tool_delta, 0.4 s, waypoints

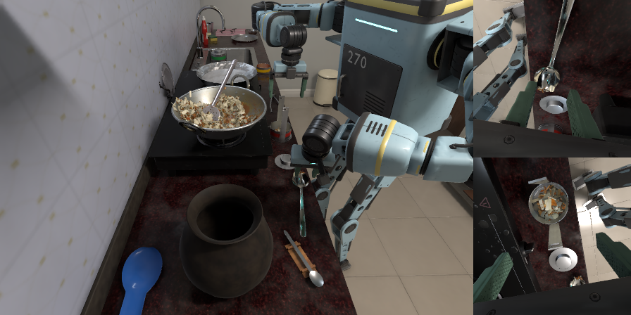R 189 435 939, 0 100 -1, 100 0 0, 110. L 206 530 588, 5 93 38, -99 0 13, 41. Base. Camera 1453, -1 62 78, 100 1 0

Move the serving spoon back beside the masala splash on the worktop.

R500500500500500500501 L484500512500549500503
